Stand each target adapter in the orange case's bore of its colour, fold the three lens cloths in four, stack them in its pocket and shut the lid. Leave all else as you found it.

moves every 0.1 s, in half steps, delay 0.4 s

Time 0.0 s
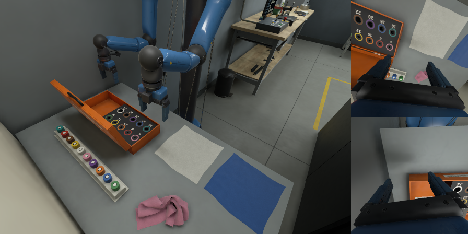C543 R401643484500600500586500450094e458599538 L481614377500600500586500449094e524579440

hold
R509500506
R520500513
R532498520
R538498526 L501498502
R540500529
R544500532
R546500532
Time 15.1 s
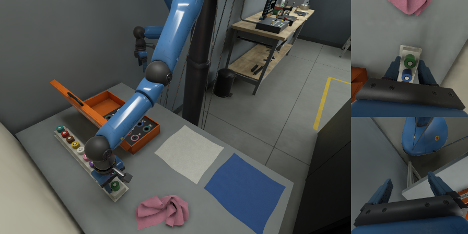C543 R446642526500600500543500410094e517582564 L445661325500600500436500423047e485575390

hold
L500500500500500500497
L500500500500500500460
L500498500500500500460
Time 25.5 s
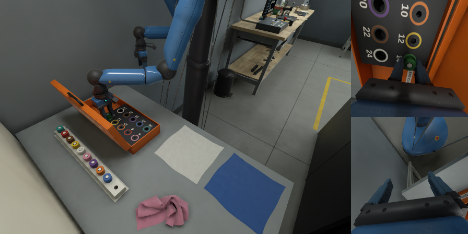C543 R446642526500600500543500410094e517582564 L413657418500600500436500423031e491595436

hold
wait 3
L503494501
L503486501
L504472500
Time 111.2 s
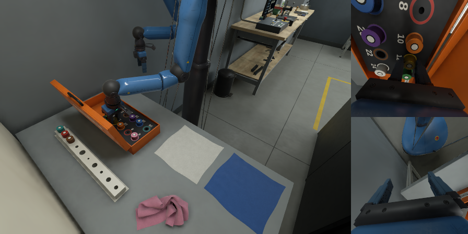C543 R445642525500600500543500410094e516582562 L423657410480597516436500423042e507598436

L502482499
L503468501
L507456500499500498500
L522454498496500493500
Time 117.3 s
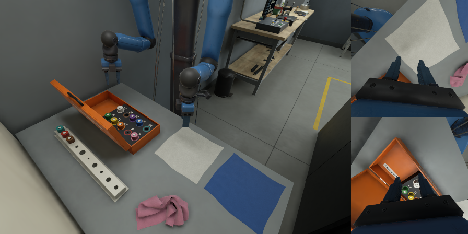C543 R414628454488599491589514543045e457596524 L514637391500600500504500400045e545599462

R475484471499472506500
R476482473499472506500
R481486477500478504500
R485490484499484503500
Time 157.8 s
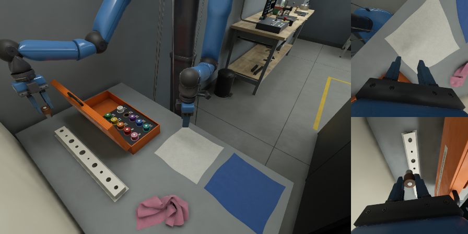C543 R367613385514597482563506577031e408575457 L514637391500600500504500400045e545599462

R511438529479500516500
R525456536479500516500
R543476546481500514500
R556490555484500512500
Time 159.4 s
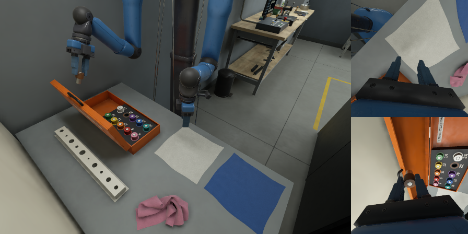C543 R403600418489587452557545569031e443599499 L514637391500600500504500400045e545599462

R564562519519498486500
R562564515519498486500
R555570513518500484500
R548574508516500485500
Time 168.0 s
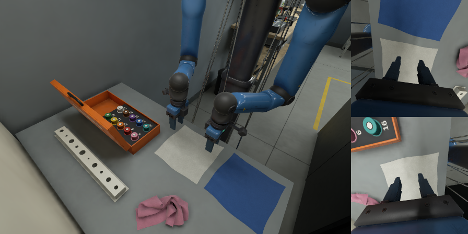C543 R504643392500600499564500577045e519598469 L541642362500600500437500423045e612598397

R498516501 L498516501
R497530502 L497530502
R498542501 L498542501
R499554498 L499554498
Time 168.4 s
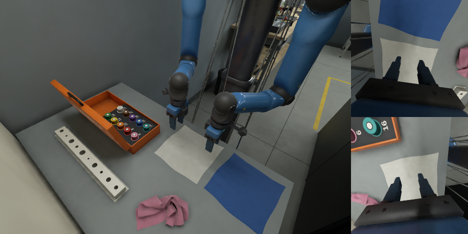C543 R505643391500600500564500577045e519598469 L542643361500600500437500423045e612598397

R501560497 L498562497
R499562498 L499564498
R499562498 L499562498
R497554499 L497554499
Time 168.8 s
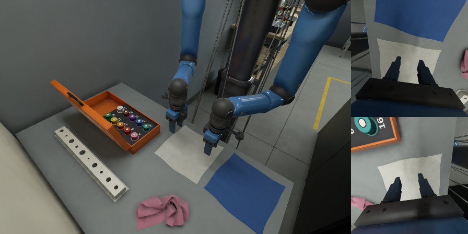C543 R504652391500600500564500577045e519598469 L541652361500600500437500423045e613598397

R497546499501500502500 L497546499
R499532498 L498532501
R500518500 L500520500
R500508500
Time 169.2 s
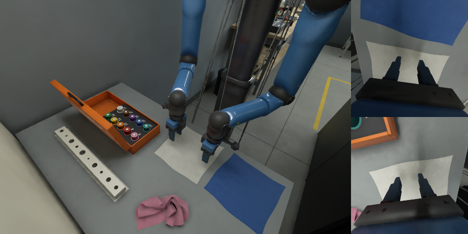C543 R504666391500600500564500577045e519598469 L541666361500600500437500423045e612598397

hold
hold
hold
L500500500
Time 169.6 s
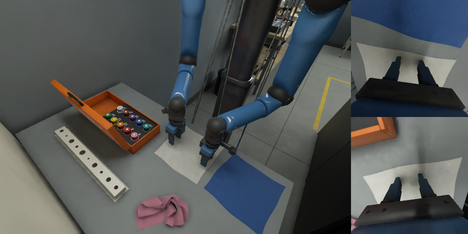C543 R504671391500600500564500577045e519598468 L541671361500600500437500423045e611598396

R500502500 L500502500
R500506500 L500506500
R500506500 L500506500
R500506500 L500504500
R500506500 L500504500
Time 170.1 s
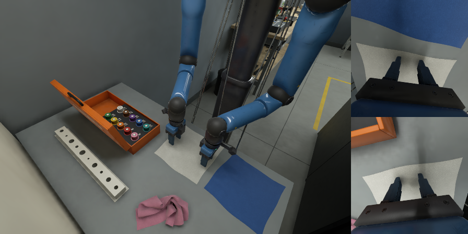C543 R504671391500600500564500577045e519598468 L541671361500600500437500423045e611598396

R501506502 L500506500
L500508500
hold
hold
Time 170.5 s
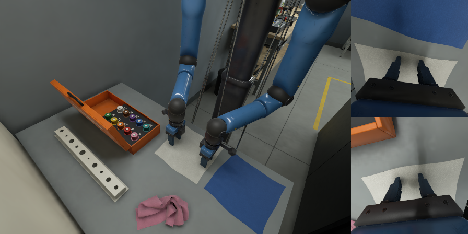C543 R504672391500600500564500577045e519598467 L541672361500600500437500423045e611598396

R500508500500500500494 L500506500500502500494
R500506500
L500506500501500502500
hold
hold
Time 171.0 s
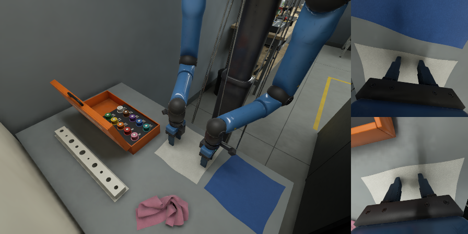C543 R504672391500600500564500577045e519598467 L541672361500600500436500423045e611598396

hold
R500506500500500500494 L500504500500500500494
hold
L500506500
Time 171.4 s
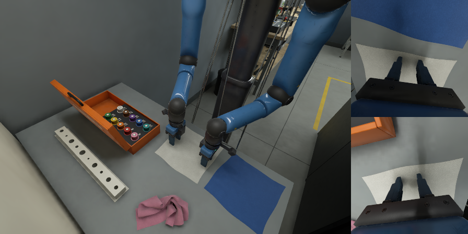C543 R504672390500600500564500577039e519598467 L541672361500600500436500423039e611598396

hold
R499506503500500500494 L502506499500500500494
hold
hold
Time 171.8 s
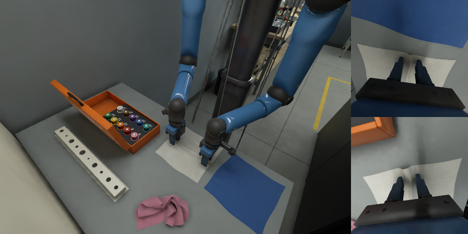C543 R504672390500600500564500577033e519598467 L541672361500600500436500423033e611598396

L500504500
R498506501500500500494 L500504500500500500494
L500506500
hold
hold
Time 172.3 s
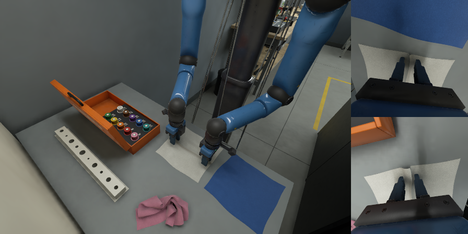C543 R504672390500600500564500577028e519598467 L541672361500600500436500423027e611598396

R500506500500500500495 L502506499500500500494
hold
R500506500500500500493 L500506500500500500494
hold
R499506503500500500497 L502504499503500501497
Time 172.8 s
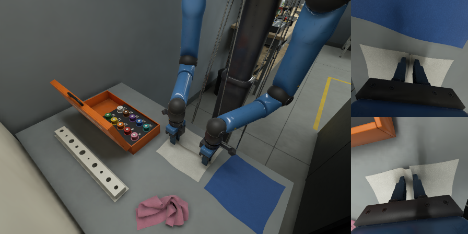C543 R504672390500600500564500577017e519598467 L541672361500600500436500423016e611598396

hold
L500506500500500500497
L500506500
hold
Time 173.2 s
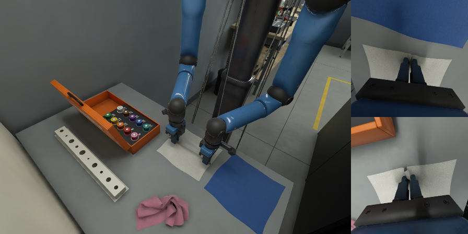C543 R504672390500600499564501577008e519598467 L541672361500600500436500423007e611598396

hold
hold
hold
hold
R501504502
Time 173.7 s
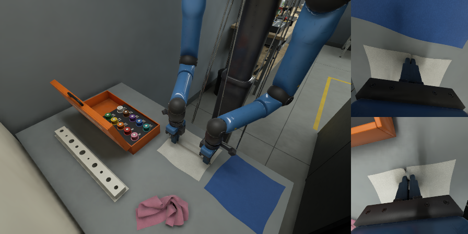C543 R504672390500600499564501577008e519598468 L541672361500600500436500423002e611598396

hold
R499506503
hold
L500504500
hold
L500506500
hold
hold
hold
hold
hold
hold
L500504500
hold
L500506500
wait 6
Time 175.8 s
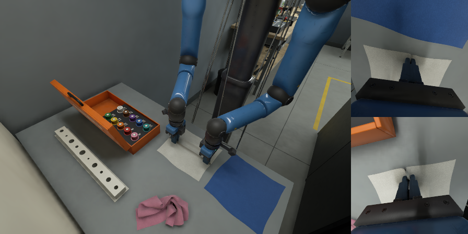C543 R504672390500600499564501577008e519598468 L541672361500600500436500423002e611598396

L500504500
hold
L500506500
hold
hold
hold
hold
hold
hold
hold
L500504500
hold
L500506500
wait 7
L500504500
hold
L500506500
hold
hold
hold
hold
L500504500
R499502503 L500500500
R499496503 L500496500
R500490500 L500490500
R500484500502500499495 L501482502
R501480502 L501478502
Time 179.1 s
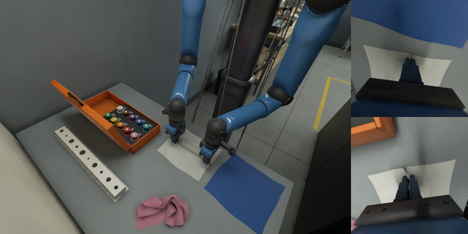C543 R504672391500600499564501577008e519598468 L541672361500600500436500423002e611598396

R501474502 L503474501
R501470502 L500470500
R500466500 L500468500
R500466500 L500466500
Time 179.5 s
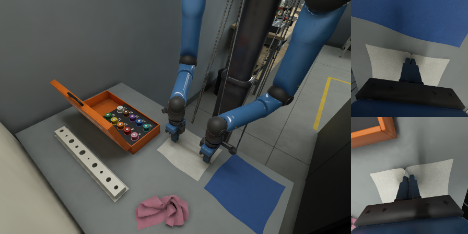C543 R504669391500600500564500577006e519598468 L541669361500600500436500423002e612598397

R500466500 L500466500
R501466502 L501466502
R501464502 L501464502
R501464502 L500464500
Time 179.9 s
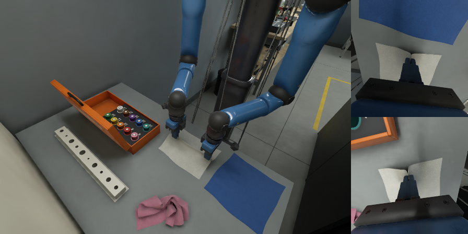C543 R504661391500600500564500577002e519598469 L541660361500600500436500423002e612598397

R500464500 L500466500
R500466500 L500466500
R498466501 L500464500
R498466501501498502500 L500464500
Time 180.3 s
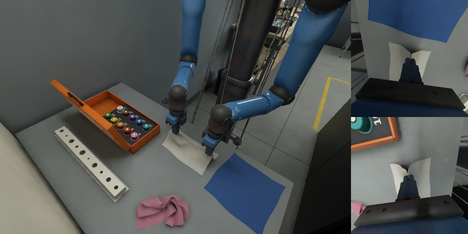C543 R504654391500600500564500577002e519598469 L541653361500600500436500423002e613598397

R500468500 L500468500
R501472502502500499500 L503474501
R501480502 L503482501
R500490500 L500490500
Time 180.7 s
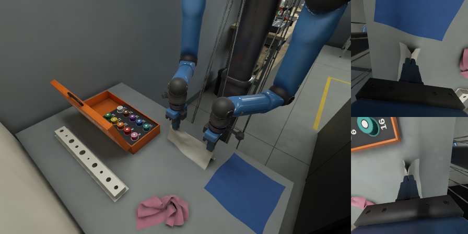C543 R504646391500600500564500577002e519598469 L541646361500600500436500423002e612598397

hold
R500498500
hold
L500498500
